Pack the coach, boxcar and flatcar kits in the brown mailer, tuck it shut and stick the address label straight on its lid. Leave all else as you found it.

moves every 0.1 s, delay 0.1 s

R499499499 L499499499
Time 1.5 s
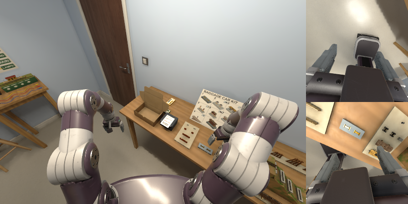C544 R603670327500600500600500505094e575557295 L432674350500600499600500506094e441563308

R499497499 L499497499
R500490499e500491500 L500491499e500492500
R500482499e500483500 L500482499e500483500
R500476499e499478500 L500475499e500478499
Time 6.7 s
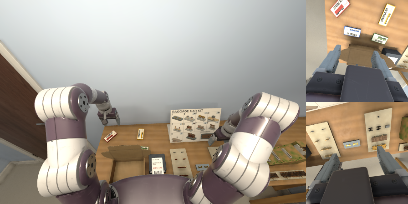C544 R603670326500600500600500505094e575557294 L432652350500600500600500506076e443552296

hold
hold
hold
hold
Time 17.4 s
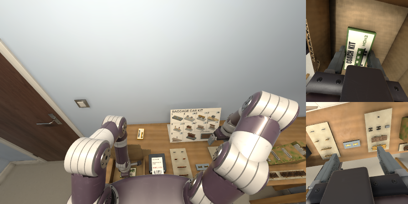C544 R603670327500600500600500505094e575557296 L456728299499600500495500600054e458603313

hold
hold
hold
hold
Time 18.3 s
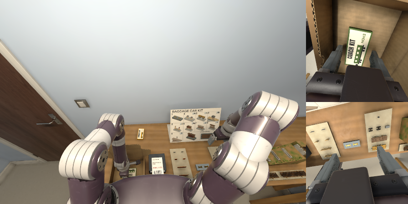C544 R603670327500600500600500505094e575557295 L453718298499600500495500600068e453592311

L466457492
L459462492
L455467492
L452469493
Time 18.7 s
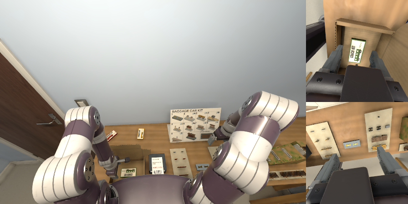C544 R603670327500600500600500505094e575557296 L439703296500600501495499600068e440578304

L451473496
L449475500
Re500501500 L450479508499499501500e473482487
Re500501500 L453482517500496501508e477487498
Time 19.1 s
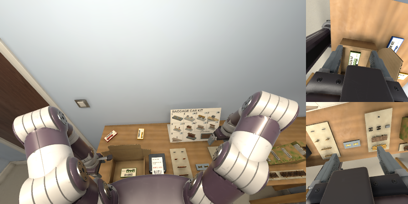C544 R603670327500600500600500505094e575557296 L415691297500600500495500600068e422564290

L459488528500490500500
L466492539500485500500
L477498547500484501500
L488503552500483501500
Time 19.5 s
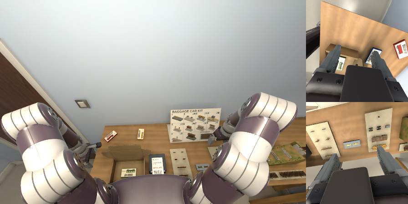C544 R603671327500600500600500505094e576558296 L402688310500600500479500598076e417564291

L495508554501482500500
L499511554502482500500
L502514553502483500500
L504516552501483500500
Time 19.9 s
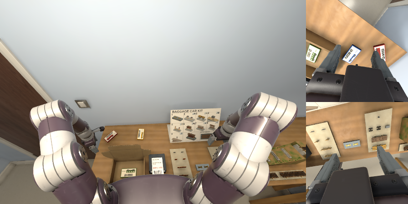C544 R603671327500600500600500505094e575558295 L399692333500600499453501588076e418572303

L506518551501482500500
L507520550502482500500
L507522550502483500500
L507523547502484500500
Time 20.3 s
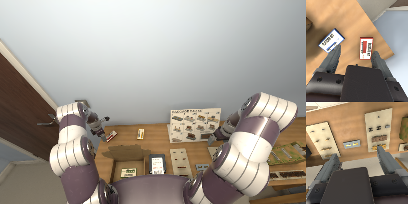C544 R603671327500600500600500505094e575558295 L401702358500600499429501571076e421591319

L506521536502488500500
L504517524502493500500
L502509511
L501503503
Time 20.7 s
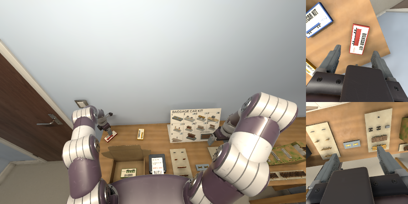C544 R603671326500600500600500505094e576558295 L403709369500600500421500561076e422603323

hold
hold
hold
hold
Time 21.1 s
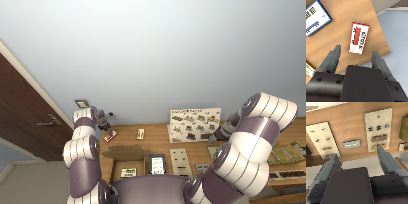C544 R603671327500600500600500505094e575558295 L403709370500600501421499562076e422603324

L501499499
hold
hold
hold
L499512500
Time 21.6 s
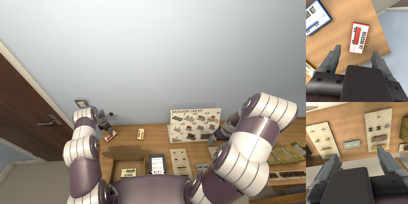C544 R603671327500600500600500505094e576558295 L403709370500600501421499562076e422602324

L498526501499500499500
L499533501
L499532501500499500500
L500529499
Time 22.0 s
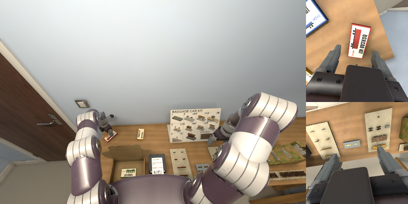C544 R603671327500600500600500505094e576558295 L403720371501600499421501561076e422616325

L500524499
L500518499
L500513499
L500506499
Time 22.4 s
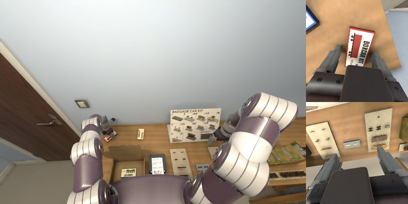C544 R603671327500600500600500505094e576558295 L403730370501600499421501561076e422623325

hold
hold
L500499499501500500468
hold
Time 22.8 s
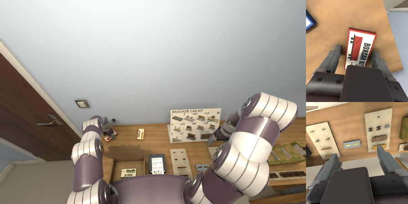C544 R603671327500600500600500505094e576558295 L403731370501600499421501561076e422625325

L499499499500500500500
hold
hold
hold
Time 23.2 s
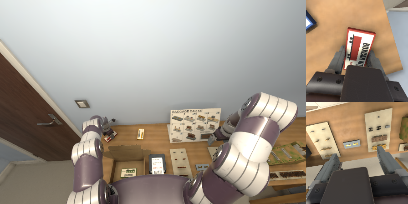C544 R603671327500600500600500505094e575558295 L403731370501600500421501561054e422625325

L498487494500503500500
L496475486500507500500
L493470473500511500500
L490469461499514500500
